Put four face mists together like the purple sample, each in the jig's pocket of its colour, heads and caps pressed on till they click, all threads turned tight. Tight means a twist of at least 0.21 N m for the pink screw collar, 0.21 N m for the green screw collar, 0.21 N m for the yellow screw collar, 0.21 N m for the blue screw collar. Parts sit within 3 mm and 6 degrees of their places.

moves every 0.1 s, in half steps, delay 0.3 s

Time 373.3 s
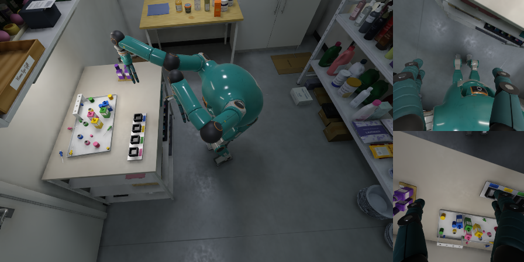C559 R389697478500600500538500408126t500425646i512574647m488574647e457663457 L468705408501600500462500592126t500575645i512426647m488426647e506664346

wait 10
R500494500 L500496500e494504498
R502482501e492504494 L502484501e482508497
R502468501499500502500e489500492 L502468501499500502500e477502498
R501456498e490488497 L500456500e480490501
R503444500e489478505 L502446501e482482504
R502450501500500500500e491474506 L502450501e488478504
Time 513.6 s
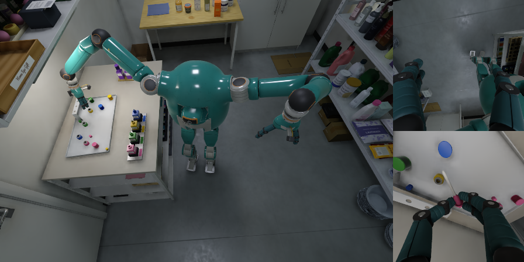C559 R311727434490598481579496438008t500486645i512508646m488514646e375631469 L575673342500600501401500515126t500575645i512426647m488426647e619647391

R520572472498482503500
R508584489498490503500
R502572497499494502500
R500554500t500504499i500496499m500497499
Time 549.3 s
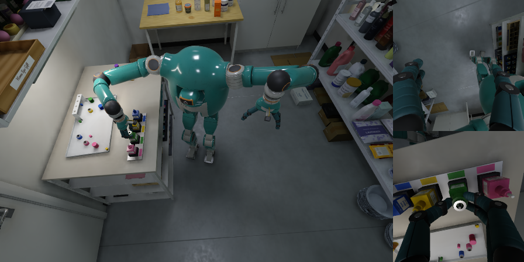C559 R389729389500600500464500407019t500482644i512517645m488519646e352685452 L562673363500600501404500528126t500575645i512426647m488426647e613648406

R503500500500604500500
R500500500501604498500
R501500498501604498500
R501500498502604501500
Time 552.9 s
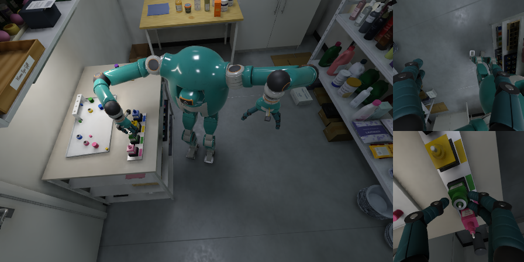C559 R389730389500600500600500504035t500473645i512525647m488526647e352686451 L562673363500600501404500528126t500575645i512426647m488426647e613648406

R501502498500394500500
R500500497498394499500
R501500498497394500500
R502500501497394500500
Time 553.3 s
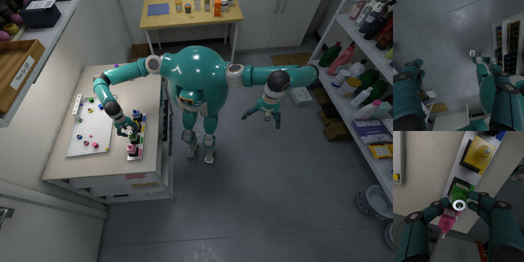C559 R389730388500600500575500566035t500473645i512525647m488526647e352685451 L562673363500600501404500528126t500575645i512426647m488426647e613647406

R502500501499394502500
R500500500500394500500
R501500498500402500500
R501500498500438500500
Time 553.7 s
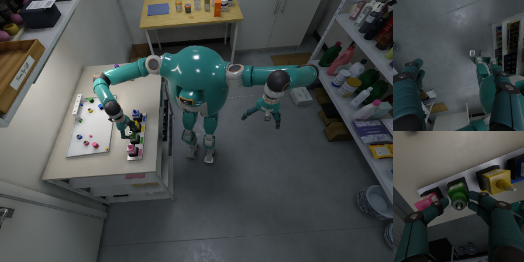C559 R389730388500600500495500600035t500473645i512525647m488526647e352685451 L562673363500600501404500528126t500575645i512426647m488426647e613647406

hold
hold
hold
R500498500500516500500t500505500i500494500m500494500
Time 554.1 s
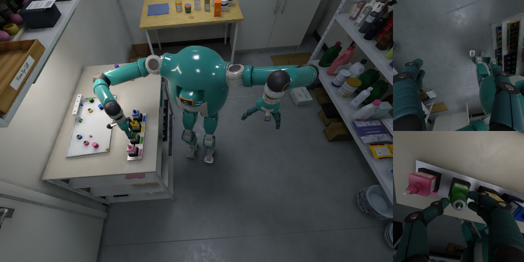C559 R389730388500600501458499591035t500473645i512525647m488526647e352685451 L562673363500600501404500528126t500575645i512426647m488426647e613647406

R500496500500534500500
R499498502500552500500i500494500m500494500
R499500502500568500500t500504500i500494499m500494499
R498500499500584500500t500502500i500494499m500494499
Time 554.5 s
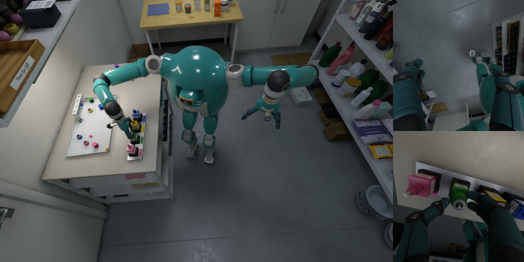C559 R389729388500600500475500597026t500478645i512521647m488521647e352685451 L562673363500600501404500528126t500575645i512426647m488426647e613647406

R498500499500598500500t500505499
R500502500501602498500t500518493i500487495m500486495
R499502502503602500500t500530485i500479491m500478490
R499500502503604500500t500532483i500476489m500474488
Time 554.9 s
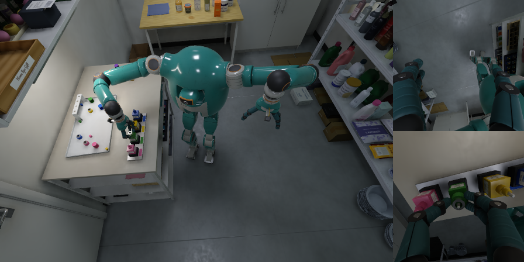C559 R389729388500600500539500592023t500478646i512517647m488519647e352685451 L562673363500600501404500528126t500575645i512426647m488426647e613647406

R500500500502604501500t500528485i500479490m500476489
R500500500500604500500t500522490i500483493m500480492e499492502
R500500500500604500500t500521491i500484494m500481493
R499500502500604500500
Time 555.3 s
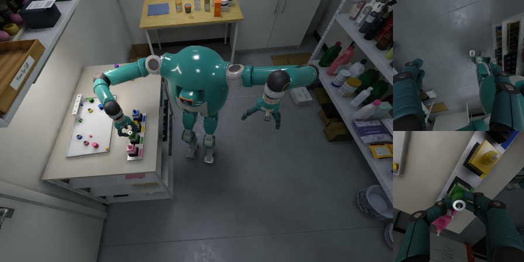C559 R389730388500600500588500547019t500481644i512516646m488518647e352686451 L562673363500600501404500528126t500575645i512426647m488426647e613647406

R499500502502604501500m500481492
R499500502503604500500
R500500500501604498500
R500500500500604500500
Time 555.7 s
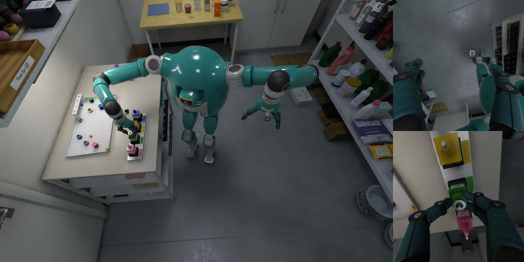C559 R389730389500600500593500462020t500481645i512516646m488519647e352685452 L562673363500600501404500528126t500575645i512426647m488426647e613648406

R500500503502604501500
R502500501503604500500
R500500500501604498500
R500500500500606500500
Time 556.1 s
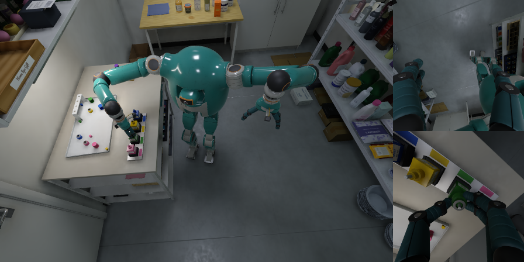C559 R389730389500600500548500412020t500481645i512516646m488519647e352685452 L562673363500600501404500528126t500575645i512426647m488426647e613648406

R502500501502604501500
R503500500503604500500
R501500498501602498500
R500500500500604500500
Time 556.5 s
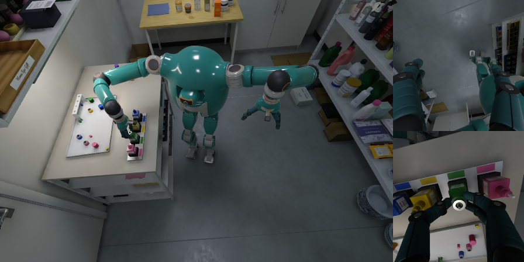C559 R389730389500600500463500407020t500481645i512516646m488519647e352685452 L562673363500600501404500528126t500575645i512426647m488426647e613648406

R500500500502604501500
R501500498502604501500
R501500498500602500500
R501500498500604500500
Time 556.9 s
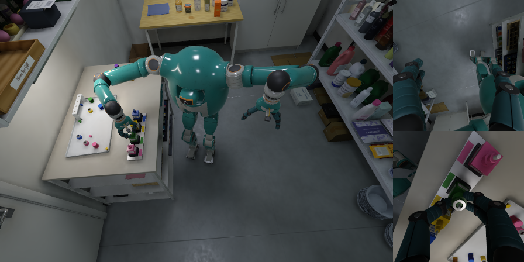C559 R389730389500600500413500451020t500481645i512516646m488519647e352686451 L562673363500600501404500528126t500575645i512426647m488426647e613648406

R500500500501604498500e499494502
R500500500501604498500
R500500500500596500500
R501500498500560500500
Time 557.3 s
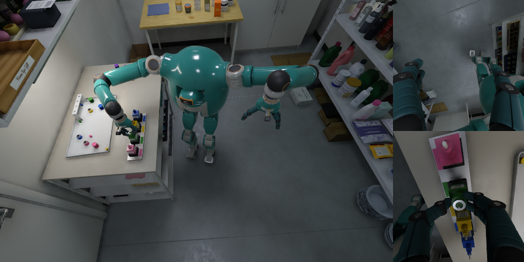C559 R389730388500600500406500535020t500481645i512516646m488519647e352686451 L562673363500600501404500528126t500575645i512426647m488426647e613648406

R501500498500522500500
hold
R500500500
R500500500500498500500t500516493i500488495m500485494
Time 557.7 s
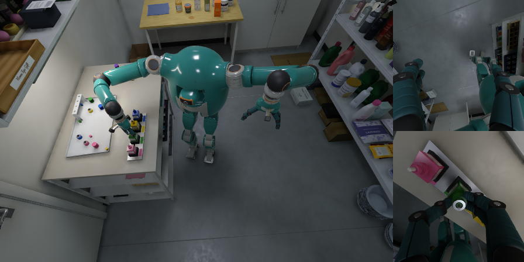C559 R389730388500600500426500567020t500481645i512516646m488519647e352686451 L562673363500600501404500528126t500575645i512426647m488426647e613648406

R500500500500492500500t500506498i500496498m500495498
R500500500500482500500t500499500i500501500m500501500
R500500500500462500500t500498500i500502500m500502500
R500500500500442500500t500497500i500503500m500503500
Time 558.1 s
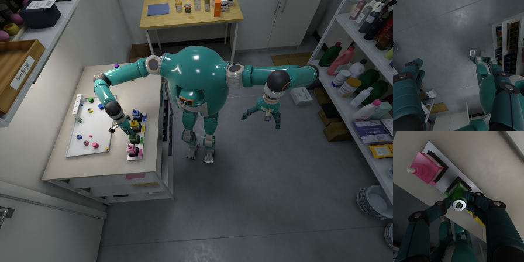C559 R389730388500600500424500565021t500480645i512517646m488519646e352686451 L562673363500600501404500528126t500575645i512426647m488426647e613648406

R502500501498422499500t500497500i500504500m500504500
R500500503498406499500t500495500i500506500m500505500
R499500502500398500500t500498500m500503500
R499500502499396502500t500499500
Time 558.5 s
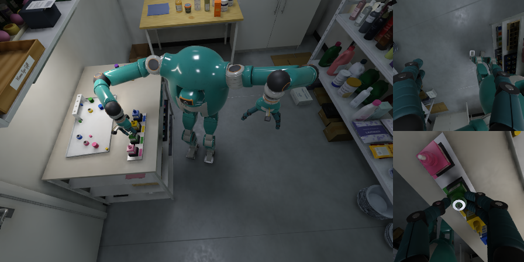C559 R389730388500600500404500529028t500476645i512520646m488522647e352686451 L562673363500600501404500528126t500575645i512426647m488426647e613648406

R500500500497396500500i500502500
R499500502498396499500
R499500502500398500500
R499500502499398502500
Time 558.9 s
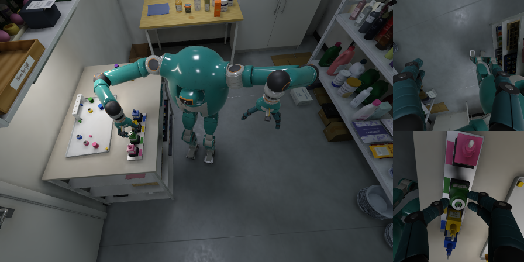C559 R389730389500600500411500454034t500474645i512525646m488525647e352686451 L562673363500600501404500528126t500575645i512426647m488426647e613648406

R500500500499398502500
R498498499500396500500
R498498499500398500500
R499500502498398499500
